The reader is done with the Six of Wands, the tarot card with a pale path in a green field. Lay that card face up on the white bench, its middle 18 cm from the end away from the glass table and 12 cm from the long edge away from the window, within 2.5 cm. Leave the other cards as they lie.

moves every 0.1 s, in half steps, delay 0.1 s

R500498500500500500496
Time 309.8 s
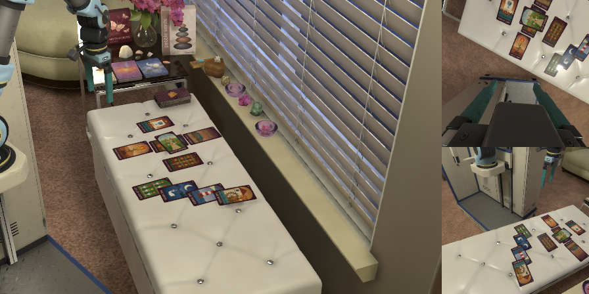C535 R411741654500600499571500430080e389617592

R503502502500492500500
R510506506500482500500
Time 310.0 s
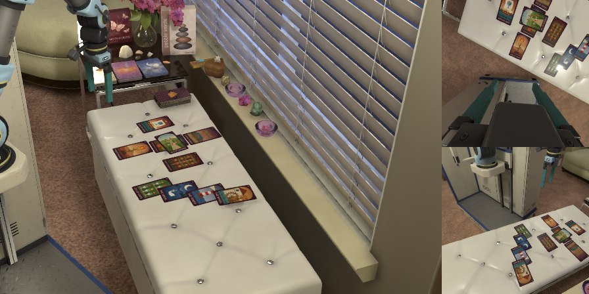C535 R412741654500600499573499431076e390617592

R525514513500474500500
R537522520500466500500
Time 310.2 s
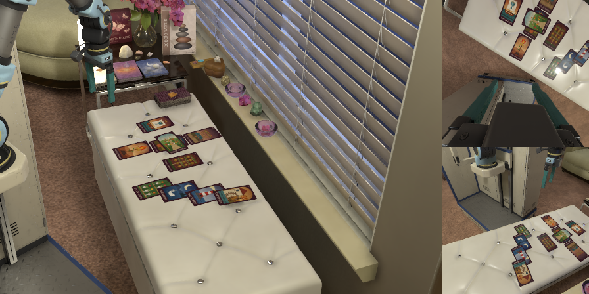C535 R413742655500600499577500436076e391617592

R549532527500462500500
R561540535501462498500
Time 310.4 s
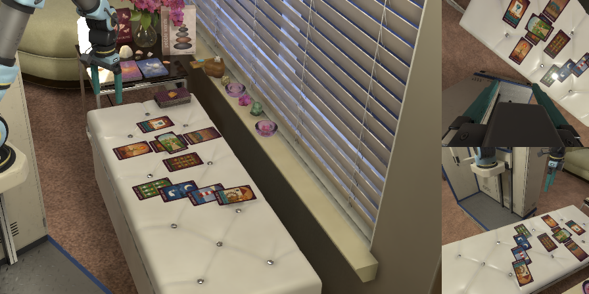C535 R418745658500600499585500447076e395620594

R569546540501462498500
R573550542500462500500
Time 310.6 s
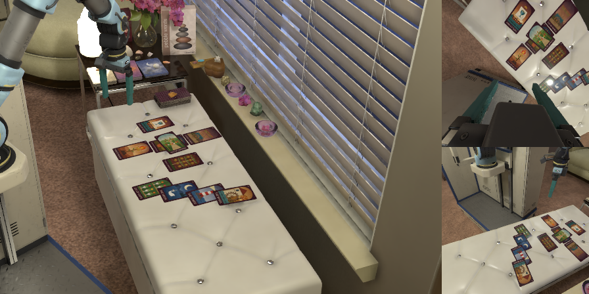C535 R425749662500600499592500460076e402624598

R574552540500462500500
R574554540503462499500
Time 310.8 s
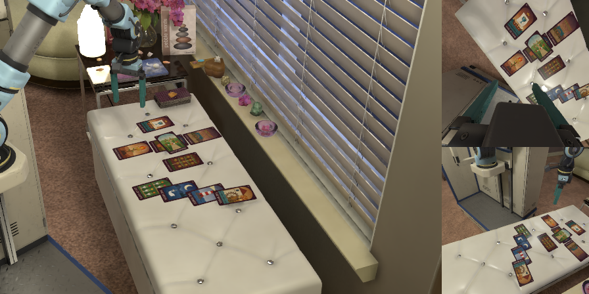C535 R435756667500600499597500477076e413634604

R571556541503464499500
R568558539501464498500
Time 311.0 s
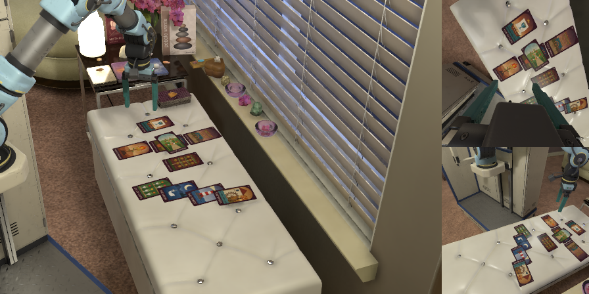C535 R441761671499600499599501487076e417638605

R564562537501462498500
R559562534501462498500
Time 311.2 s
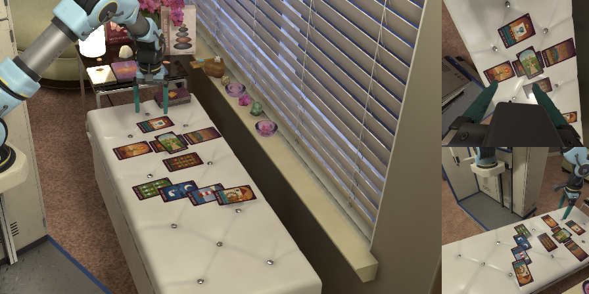C535 R450770676499600499600501505076e426651610

R549560527501464498500
R539556521501464498500
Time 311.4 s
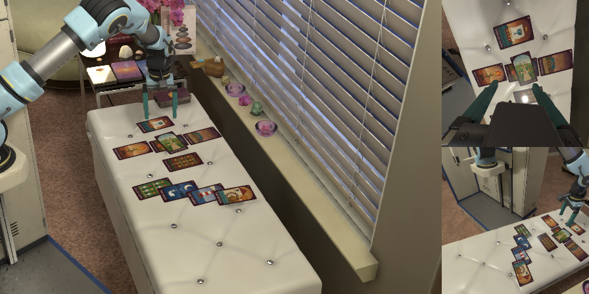C535 R454775678500600499599501516076e428655611

R527548514501462498500
R517540510501462498500
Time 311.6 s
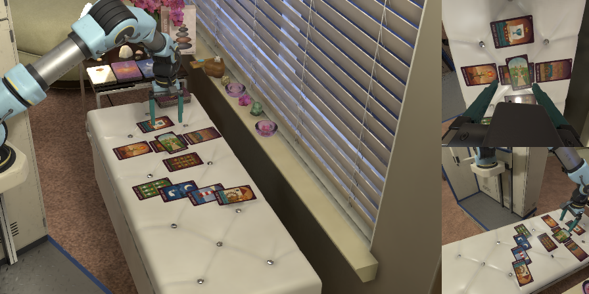C535 R458781680500600499596500529076e432662613

R510530506501466498500
R503520502500470500500
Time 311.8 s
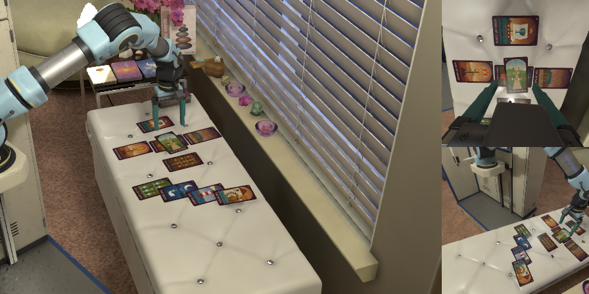C535 R459786682500600500589500545076e435668614

R500510500502480501500
hold
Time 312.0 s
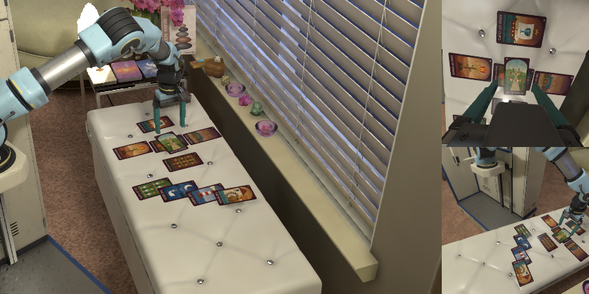C535 R460787682500600499586501552076e435670614

R500498500500498500500
hold
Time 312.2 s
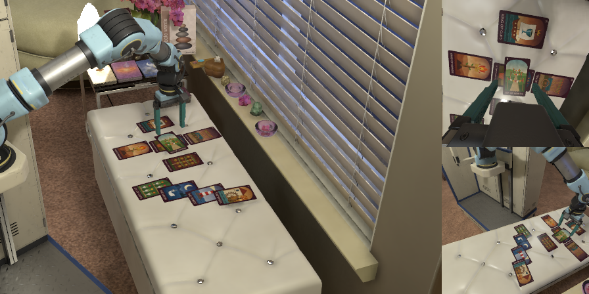C535 R460787682499600500585501553076e436670614

hold
R501502498
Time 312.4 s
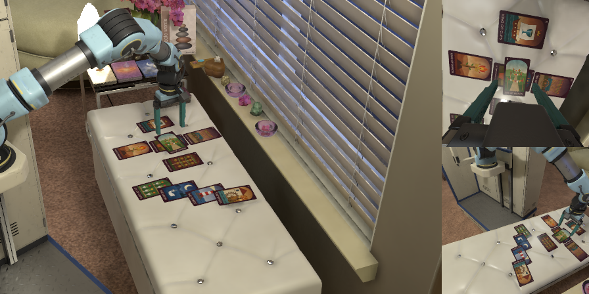C535 R460787682499600500585501553076e436670614

R502506497
R503516495
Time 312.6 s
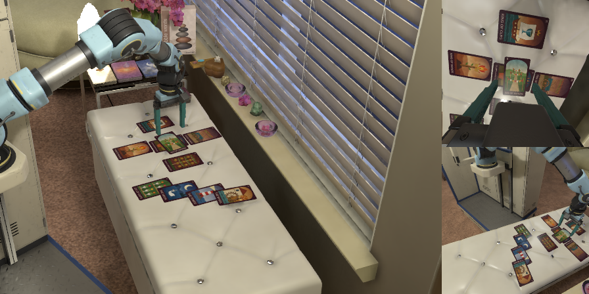C535 R460788681499600500585501553076e436671614

R503528495
R502536497500498500500
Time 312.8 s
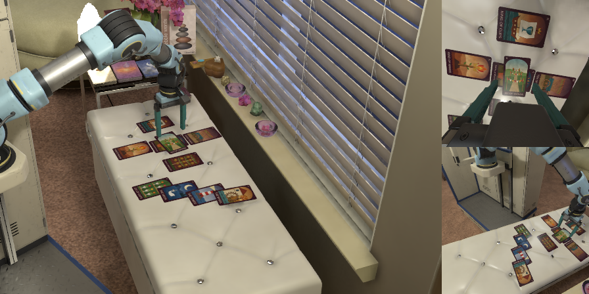C535 R460791681499600500585501553076e437673614

R501538498
R501536498e510528503
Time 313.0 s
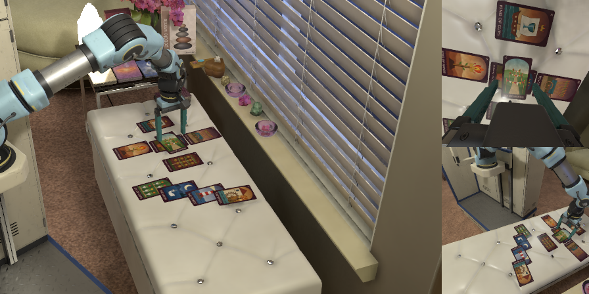C535 R460794681499600500584501554076e437674615

R501530498
R501520498
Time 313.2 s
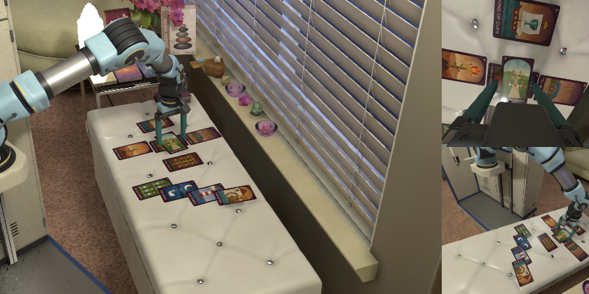C535 R461798681499600500584501554076e438677615

R499512502
R500510500
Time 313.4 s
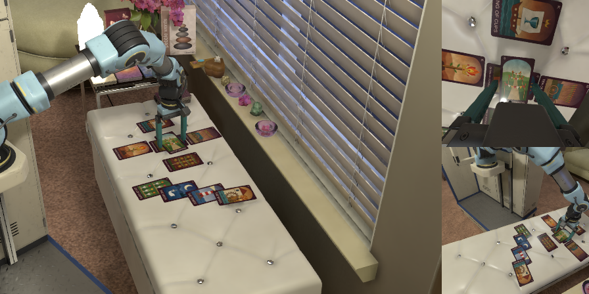C535 R461799681499600500584501554076e438679615

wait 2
R498506499
R498504499500500500497
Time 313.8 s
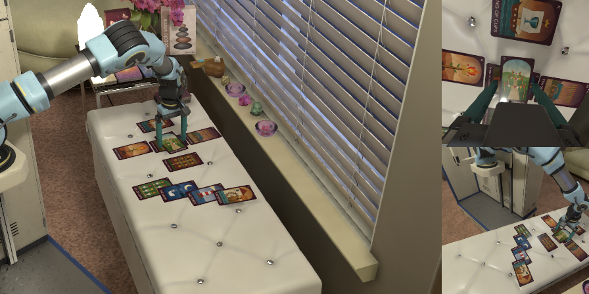C535 R461799681500600499584501554076e438679616

R498502499
R498502499500500500497
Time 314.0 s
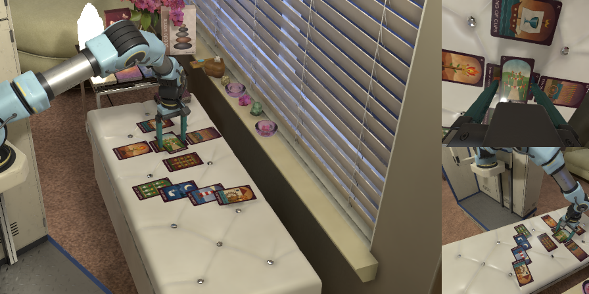C535 R461799681500600499584501554073e438679616

hold
R498502499502500501497
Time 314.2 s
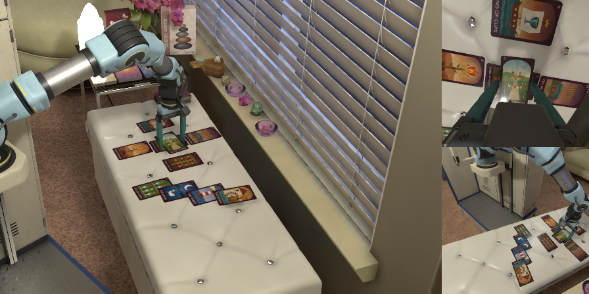C535 R461799681500600499584501554070e438679616

hold
hold
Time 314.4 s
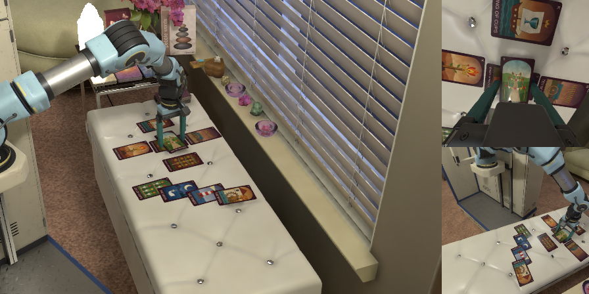C535 R461799681499600500584501554069e438679615

hold
R501496498
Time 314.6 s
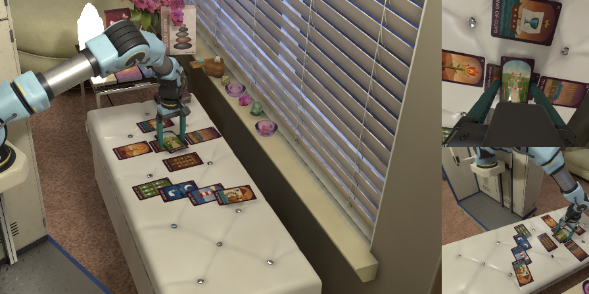C535 R461799681499600500584501554069e438679615

R501486498
R499470497
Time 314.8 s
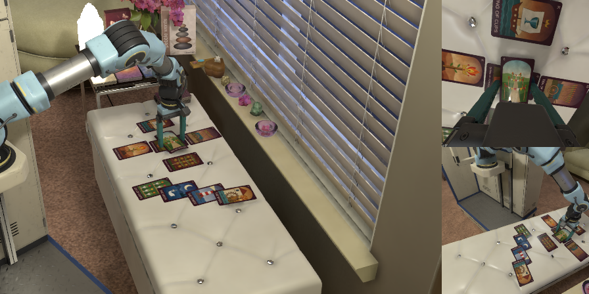C535 R461799681499600500584501554069e438679615

R501456491
R505452473
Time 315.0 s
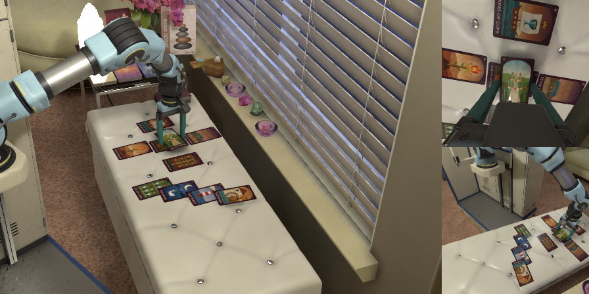C535 R461794680499600500584500554069e438675614

R509452450
R515464425500502500500
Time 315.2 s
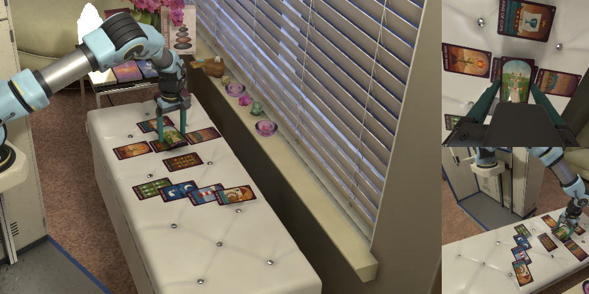C535 R461790677499600500584500554069e438672612

R518476408500504500500
R522486399499504502500
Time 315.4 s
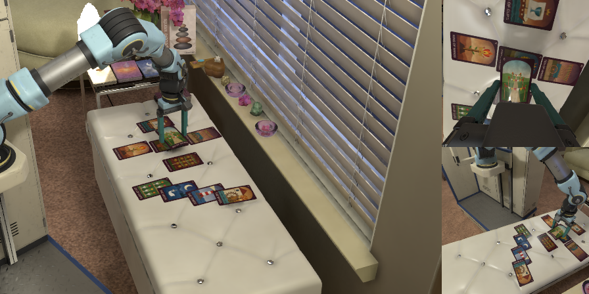C535 R464787665500600500585500553069e439664602

R521492396499504502500
R520498393500506500500
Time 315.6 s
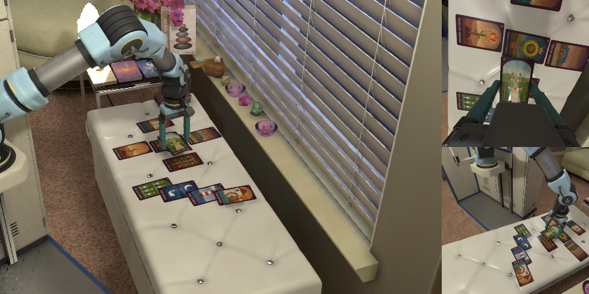C535 R466786654499600500586501551069e440660595

R522498394e508474430
R523498392498504499500e507480427
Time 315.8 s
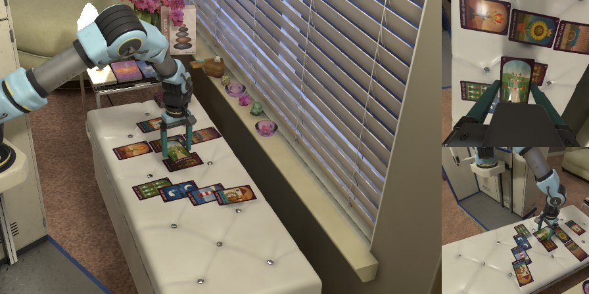C535 R468786645499600500587500550069e440658591

R520498393498506499500e503480429
R520498393500506500500e501482433
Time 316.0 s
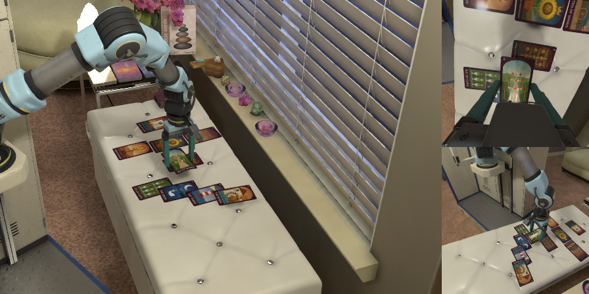C535 R470786634500600500587500549069e441656583

R523498392499504502500
R520500393499504502500
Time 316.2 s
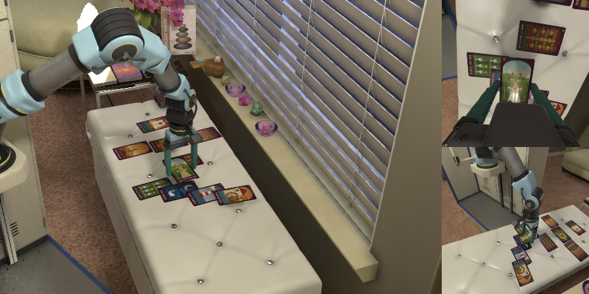C535 R472786622500600500588500547069e441654576

R522498394500506500500
R522498394
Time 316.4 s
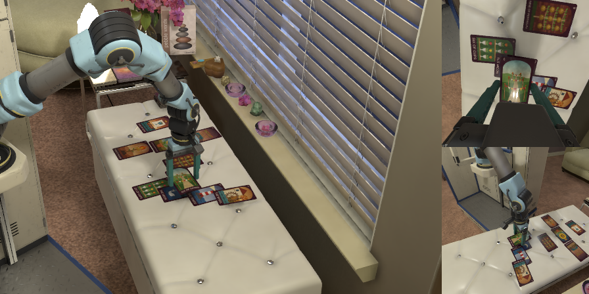C535 R475786611499600500589501545069e441652568

R521500391498504499500
R520500393498506499500
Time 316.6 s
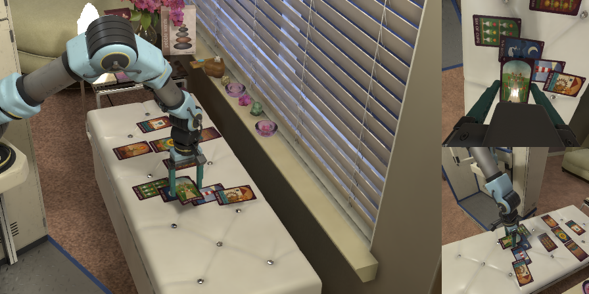C535 R477786596499600500590501543069e440651557

R522498394500506500500
R522498394500506500500
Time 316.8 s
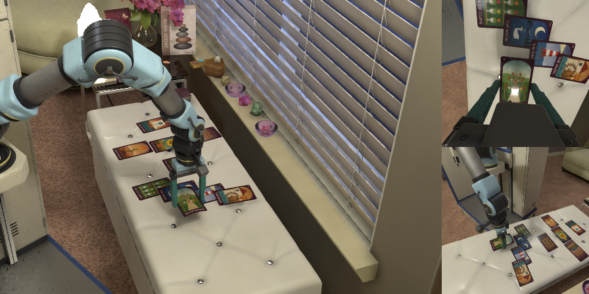C535 R479786588500600500591501542069e440651554

R520500393
R519504399500504500500
